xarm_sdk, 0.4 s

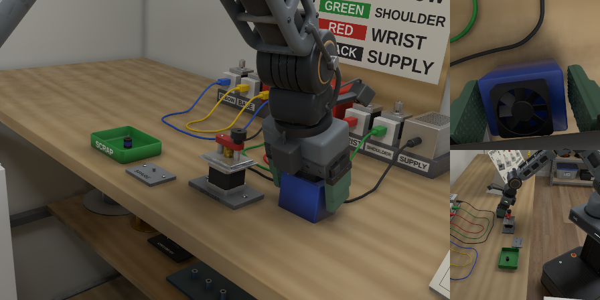R 560 -246 918, 31 -19 -93, -56 -83 -2, 76. Camera -60 -227 1193, 92 15 -36, 18 -98 7
arm.set_servo_cartesian([560.2, -246.1, 918.0, -178.7, -21.5, -34.8])
arm.set_gripper_position(692)

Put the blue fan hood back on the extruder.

arm.set_servo_cartesian([561.8, -246.7, 911.5, -178.7, -21.5, -34.6])
arm.set_gripper_position(466)
